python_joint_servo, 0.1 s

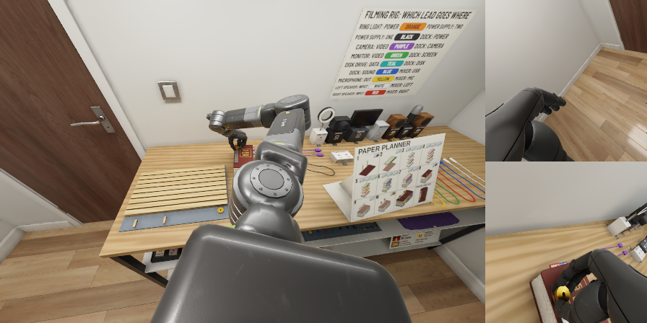R joints 98 102 -118 89 -125 86 -59, 185 -723 87, 1 0 -100, -59 -81 -1, 15, tips 13 32 123, 24 62 125, 6 62 124, -10 40 61, -21 39 55. L joints 29 119 20 117 120 -86 33, 271 341 514, 0 0 -100, -100 0 0, 96, tips 15 12 123, 21 -106 124, 4 -106 125, -13 -107 122, -28 -104 102. Torso joints 345. Base. Head -77 44. Camera 11 -81 622, 15 -70 -69, -97 -22 1
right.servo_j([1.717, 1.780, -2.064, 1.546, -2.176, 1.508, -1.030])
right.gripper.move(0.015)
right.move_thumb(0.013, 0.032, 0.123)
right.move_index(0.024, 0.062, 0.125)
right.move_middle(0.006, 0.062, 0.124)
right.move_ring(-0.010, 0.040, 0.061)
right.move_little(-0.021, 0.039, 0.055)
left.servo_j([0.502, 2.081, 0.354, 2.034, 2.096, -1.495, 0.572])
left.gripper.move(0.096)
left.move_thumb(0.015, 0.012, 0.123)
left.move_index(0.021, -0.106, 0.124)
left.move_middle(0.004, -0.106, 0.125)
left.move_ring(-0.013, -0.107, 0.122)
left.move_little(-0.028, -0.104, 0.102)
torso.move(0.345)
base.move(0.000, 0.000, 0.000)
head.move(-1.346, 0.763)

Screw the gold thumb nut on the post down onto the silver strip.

right.servo_j([1.696, 1.602, -2.098, 1.266, -1.878, 1.667, -0.694])
right.gripper.move(0.000)
right.move_thumb(0.018, 0.053, 0.116)
right.move_index(0.022, 0.053, 0.122)
right.move_middle(0.006, 0.054, 0.121)
right.move_ring(-0.010, 0.040, 0.058)
right.move_little(-0.021, 0.039, 0.054)
left.servo_j([0.505, 2.081, 0.355, 2.034, 2.098, -1.498, 0.572])
